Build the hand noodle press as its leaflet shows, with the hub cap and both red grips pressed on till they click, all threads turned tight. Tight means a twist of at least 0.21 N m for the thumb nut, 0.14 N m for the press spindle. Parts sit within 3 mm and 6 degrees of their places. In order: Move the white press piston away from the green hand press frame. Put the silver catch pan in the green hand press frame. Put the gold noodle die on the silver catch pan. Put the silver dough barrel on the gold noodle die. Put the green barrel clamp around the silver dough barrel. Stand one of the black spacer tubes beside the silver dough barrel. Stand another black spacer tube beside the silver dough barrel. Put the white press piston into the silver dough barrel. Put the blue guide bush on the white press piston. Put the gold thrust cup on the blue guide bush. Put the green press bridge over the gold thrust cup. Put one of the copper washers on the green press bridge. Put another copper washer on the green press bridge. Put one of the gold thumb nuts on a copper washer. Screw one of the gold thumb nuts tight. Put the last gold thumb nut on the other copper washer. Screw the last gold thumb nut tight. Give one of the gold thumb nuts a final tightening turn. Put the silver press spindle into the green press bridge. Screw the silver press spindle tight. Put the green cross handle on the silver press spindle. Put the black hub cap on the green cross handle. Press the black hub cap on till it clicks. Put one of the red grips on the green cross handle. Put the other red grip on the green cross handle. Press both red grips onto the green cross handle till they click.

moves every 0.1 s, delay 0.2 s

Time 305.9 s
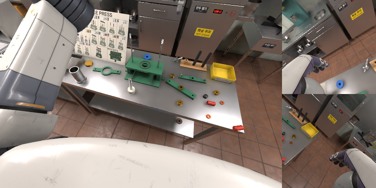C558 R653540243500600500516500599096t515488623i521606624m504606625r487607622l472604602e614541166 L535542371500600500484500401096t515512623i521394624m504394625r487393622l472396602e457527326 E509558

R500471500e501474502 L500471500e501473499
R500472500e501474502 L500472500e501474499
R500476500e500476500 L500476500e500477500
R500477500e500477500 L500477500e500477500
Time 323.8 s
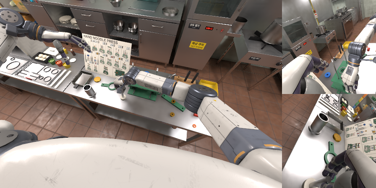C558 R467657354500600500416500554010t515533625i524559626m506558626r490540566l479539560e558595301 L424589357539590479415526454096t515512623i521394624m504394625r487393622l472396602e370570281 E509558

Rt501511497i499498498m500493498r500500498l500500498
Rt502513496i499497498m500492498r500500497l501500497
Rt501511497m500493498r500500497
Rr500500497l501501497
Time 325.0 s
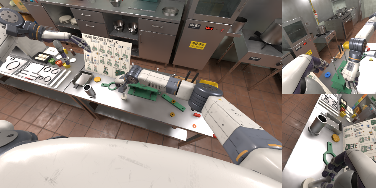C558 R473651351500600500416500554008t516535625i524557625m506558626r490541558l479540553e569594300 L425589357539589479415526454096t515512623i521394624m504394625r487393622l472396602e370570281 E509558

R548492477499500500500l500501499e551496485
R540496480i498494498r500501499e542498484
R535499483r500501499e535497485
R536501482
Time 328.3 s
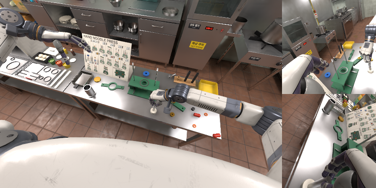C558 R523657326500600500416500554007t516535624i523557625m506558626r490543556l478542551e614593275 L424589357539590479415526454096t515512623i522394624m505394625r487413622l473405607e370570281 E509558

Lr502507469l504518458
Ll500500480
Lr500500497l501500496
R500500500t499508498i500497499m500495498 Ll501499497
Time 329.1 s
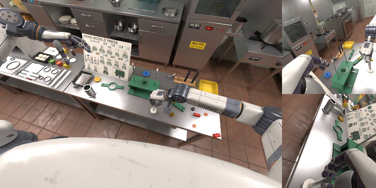C558 R523657327500600500416500554009t516534625i524557625m507558627r490543556l478542551e614593275 L424589357539590479415526454096t515512623i523394624m506394625r490460566l479461560e370570281 E509558

Rt499491499i500509500m500509499r500500503
Rt499495499i500506500m500506499r500499504l501498505
Rt500499500m500502500r500499503l501499503
R500498500r500497504l501498504 L499502500t500499500
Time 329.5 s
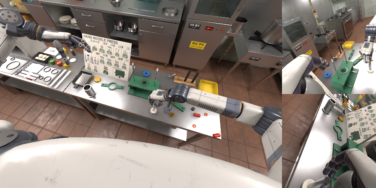C558 R523657327500600500416500554026t515526624i524566625m507567625r490542558l478541552e614593275 L424589357539590479415526454096t515512623i523394624m506394625r490460566l479461560e370570281 E509558

R500493500m500499500r500498504l500499504 L496505502500498501500
R502483501 L490512504500496503500t500498500i500503501m500501500
R506470502500501501500r500500502l500500503 L482522507499493506500t500498501i501502501m500503500
R514460506499502503500r500500502 L476531509499490508500t500496501i501504501m500505500
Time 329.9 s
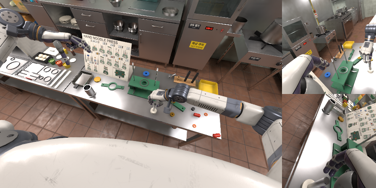C558 R523655326500600500416500554026t515526624i524567625m507568625r490540563l479539558e614592275 L424590357539590479416525452096t515511623i523395624m506394625r490460566l479461560e370570280 E509558

R527457510498503506500 L472537510499488509500t500493502i500503501m500501500l500500499
R538459514497503508500 L470539511499487510500t500496501i500502500m500502500
R544461516497504509500 L470539512499487510500t500494501i500503500m500503500r500500499
R545461518497504510500 L469540513499487510500t500485502i500507502m500509501r500500497l500499498
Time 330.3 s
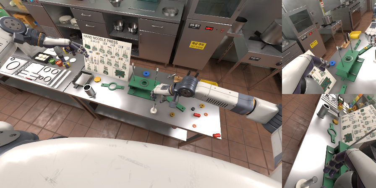C558 R530641329495600499417497556026t515526624i524567625m507567625r490540565l479539560e622583271 L414602361532593483421516441093t515506625i524399626m506397625r490460566l479461560e368570277 E509558

R544461517497504510500 L469540513499487510500t500498499i500504500m500505500r500499500l500499500
R544461517497504509500 L469541512499487510500t500501499m500505500r500500501l500500501
R543461516497504509500 L470540512499487510500t500504498i500499498m500503499
R543462516497504509500 L469540512499487510500t500498499i500501499m500505500
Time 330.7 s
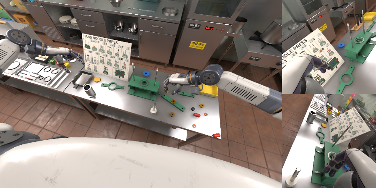C558 R544628334484599496421489560026t515526624i524567625m507567625r490540566l479539560e628577265 L404615365524596485429507430077t515496626i524404627m506404626r490460565l479461558e368571277 E509558

R544461516497504509500 L469539513499487510500i500504500
R544461517497504509500e507487491 L469540513499487510500t500495500i500505500m500505500
R544462517497505509500 L470540513499487510500i500505500
R543463517497505509500 L469541513499487511500t500495500i500504500m500505500e508510511
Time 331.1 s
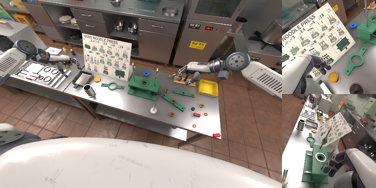C558 R562611341471596494426482565026t515526624i524567625m507567625r490540566l479539560e634571258 L390632371513598487443496418074t515497624i524407626m506409625r490460566l479461560e370576278 E509558

R540465515497504508500 L470540513499487511500i500505500
R534470512498503507500 L471539512499488510500t500492500m500504500r500500499l500500499
R524478509499502505500 L473538511499489509500t500498500i500502500r499500500l501500500
R514488506499501503500 L478535509499491507500t500493500i500503500m500504500
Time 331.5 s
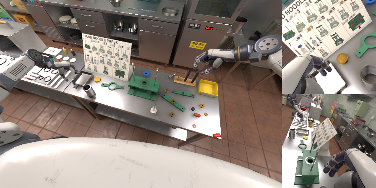C558 R577597347460591493433476570026t515526624i524567625m507567625r490540566l479539560e635568257 L378647375502599486459488409063t515492624i524413625m506414625r490460566l479461560e374580283 E509558

R506494503 L487526506500494505500t500501500m501501500l500500501
L495517503
L499508500
L500503500m500499500
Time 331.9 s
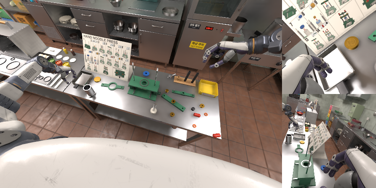C558 R582592349456590492434474571026t515526624i524567625m507567625r490540566l479539560e634567258 L371659378496599485470485406055t515487624i524416625m506418625r490460566l479461560e378585287 E509558

L500500500
Lr501500500
hold
L500504500
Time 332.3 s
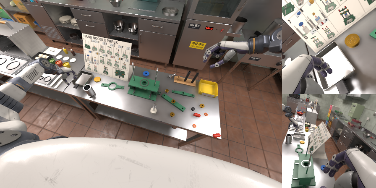C558 R582592349456590492434474571026t515526624i524567625m507567625r490540566l479539560e634567258 L371661378495599485470485406058t515490624i524417625m507416625r490460566l478461560e379586287 E509558

L500509500
L500518501
L500526501
L500530501
L500529501
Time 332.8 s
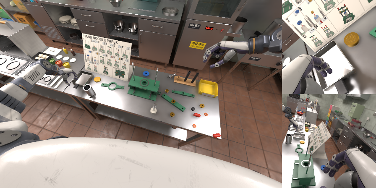C558 R582592349456590492434474571026t515526624i524567625m507567625r490540566l479539560e634567258 L370665379495599485470485406058t515490624i524417625m507416625r490460566l479461560e382589289 E509558

L500523501
L500517500
L500510500
hold
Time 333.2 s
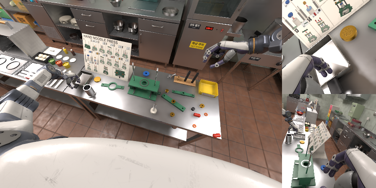C558 R582592349456590492434474571026t515526624i524567625m507567625r490540566l479539560e634567258 L370675379496599485470485406058t515490624i524417625m507416625r490460566l479461560e388593293 E509558

hold
hold
Lt500496500i500503500m500504500
Lt500488500i500512500m500512500
Lt500488500i500512500m500512500
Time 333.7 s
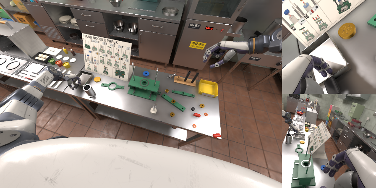C558 R582592349456590492434474571026t515526624i524567625m507567625r490540566l479539560e634567258 L370677379495599485470485406058t515490624i524417625m507416625r490460566l479461560e389594294 E509558

Lt500489500i500512500m500512500
Lt500503500i500510500m500509500
L500500500499500500500t500494499i499503499m500503499r500500499l500500499
Lt501481496i499505498m499505497r500500497l501500497
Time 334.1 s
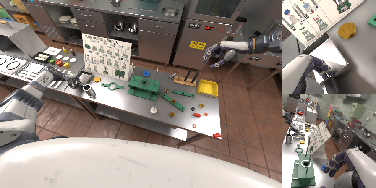C558 R582592349456590492434474571026t515526624i524567625m507567625r490540566l479539560e634567258 L370677379495599485470485406038t515481625i524428626m507428626r490460566l479461560e389594294 E509558

L500500500t503469492i499507497m499507496
Lt503473493i499510497m499510496r500500497l501499497
Lt502474493i499514497m500513496r500500497l501500497
Lm500514496
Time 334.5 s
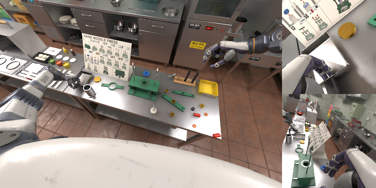C558 R582592349456590492434474571026t515526624i524567625m507567625r490540566l479539560e634567258 L370677379495599485470484406037t515480624i524428625m506428625r491460564l479461558e389594294 E509558

L500496500r500500497l500500498
L500489500r499500497l500500498
L501475499
L503461499r500499498l500499498
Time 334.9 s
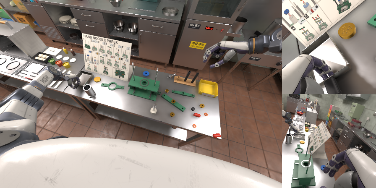C558 R582592349456590492434474571026t515526624i524567625m507567625r490540566l479539560e634567258 L370676379495599485470484406036t515480624i524429625m507428625r491460560l479461554e388593293 E509558

L509450496e469473477
L517446491e467467475
L524445488t503475493m499514495r499499499l500499499
L528447486
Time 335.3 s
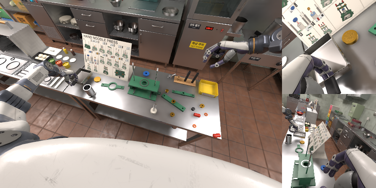C558 R582592349456590492434474571026t515526624i524567625m507567625r490540566l479539560e635567258 L373662378495599484470484406036t515479624i524428626m507428626r491460558l479460552e377584286 E509558

L533453484499500500500
L539460481r500499499l500499499
L545470478
L549478477499500499500
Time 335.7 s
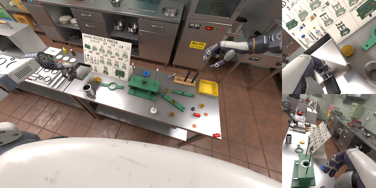C558 R582592349456590492434474571026t515526624i524567625m507567625r490540566l479539560e634567258 L381645373494599484470483406036t515479624i524428626m507428626r490459557l478459552e371575279 E509558

L552487475498500499500r500498499
L553493474
L554498474499500500500
L554499474499500500500
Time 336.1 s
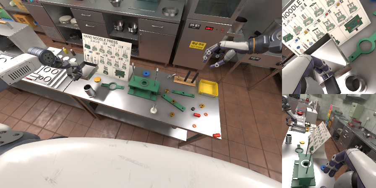C558 R582592349456590492434474571026t515526624i524567625m507567625r490540566l479539560e634567258 L402635363494598482470481406036t515479624i524428626m507428626r490457556l478458551e367568274 E509558

L554499474498500500500
L554499473
L554500473
L554500474499501500500
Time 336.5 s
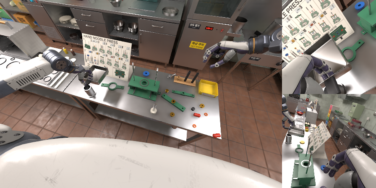C558 R582592349456590492434474571026t515526624i524567625m507567625r490540566l479539560e634567258 L422635353494598480471479407036t515479624i524428626m507428626r490457555l478458551e368571275 E509558

L554500474
L554499474498500500500e518524520
L554500473e521526521
L555500473498500500500e526528524
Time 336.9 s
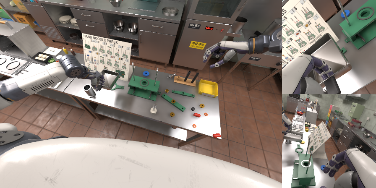C558 R582592349456590492434474571026t515526624i524567625m507567625r490540566l479539560e634567258 L442635343493598479470478407036t515479624i524428626m507428626r490457555l478458551e373579281 E509558

L554503473
L554507474499501501500
L551515475499500501500
L549522476
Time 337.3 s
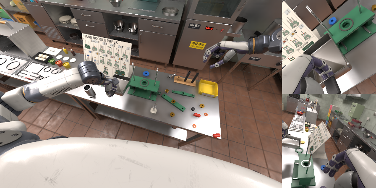C558 R582592349456590492434474571026t515526624i524567625m507567625r490540566l479539560e634567258 L463636332493597477471476408036t515479624i524428626m507428626r490457555l478458551e383591289 E509558

L543532478499500500500
L538541480
L530544484
L526543486500500500500e522522495
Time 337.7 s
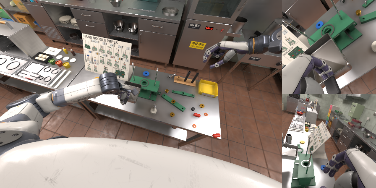C558 R582592349456590492434474571026t515526624i524567625m507567625r490540566l479539560e634567258 L480646323492597475471474408036t515479624i524428626m507428626r490457555l478458551e397604293 E509558

L518534491e515515496
L509524495
L502512499
L500505499
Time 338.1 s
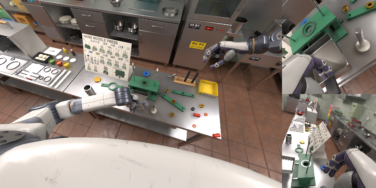C558 R582592349456590492434474571026t515526624i524567625m507567625r490540566l479539560e634567258 L489661319492596475471473408036t515479624i524428626m507428626r490457555l478458551e404611291 E509558

hold
hold
hold
L501502504500500500500
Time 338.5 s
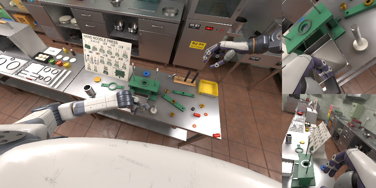C558 R582592349456590492434474571026t515526624i524567625m507567625r490540566l479539560e634567258 L489663318492596475471474408036t515479624i524428626m507428626r490457555l478458551e404612290 E509558

L502505509499501501500
L503507513
L504508515499501501500t504475493i498515496
L505507516
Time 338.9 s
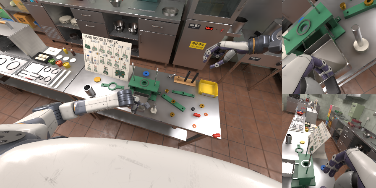C558 R582592349456590492434474571026t515526624i524567625m507567625r490540566l479539560e634567258 L490664321491596474470472409036t515479624i524428626m507428626r490457555l478458551e406612292 E509558

L506505517502500500500
L505505517
L506505518504500499500
L506506522504500499500
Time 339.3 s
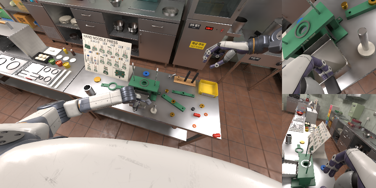C558 R582592349456590492434474571026t515526624i524567625m507567625r490540566l479539560e634567258 L492667327490596474470473409036t517479624i524428626m507428626r490457555l478458551e409612293 E509558

L507506525505500498500t502475493i498515496
L508506527505500498500
L508507525506500498500
L507508521507500498500
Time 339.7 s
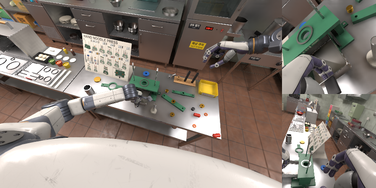C558 R582592349456590492434474571026t515526624i524567625m507567625r490540566l479539560e634567258 L495670336492597479470478407036t516479624i524428626m507428626r490457555l478458551e412613295 E509558

L505509516508500498500
L504509510508500497500
L502508507506499498500t501481496i499511497m500511496e500502498
L501505503t500494499i500504499m500504499
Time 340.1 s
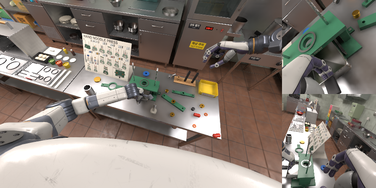C558 R582592349456590492434474571026t515526624i524567625m507567625r490540566l479539560e634567258 L497673343494599488469487406036t516479624i524428626m507428626r490457555l478458551e414614295 E509558

L500501502502500500500t500501500i500499500m500499500
Lt500503500i500497500m500497500
Lt500504500i500495500m500495500
Lt500505500i500493500m500493500r500502504l500502504
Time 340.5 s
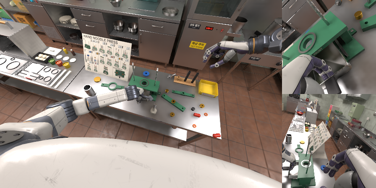C558 R582592349456590492434474571026t515526624i524567625m507567625r490540566l479539560e634567258 L497674344495599491469490405040t516482624i524426626m507427626r490457555l478458551e414614295 E509558

Lt499503500i500496500m500495500l500501503
Lm499498499r500502507l501502506
Lr500501504l500500503
L500500500502500499500l500500503
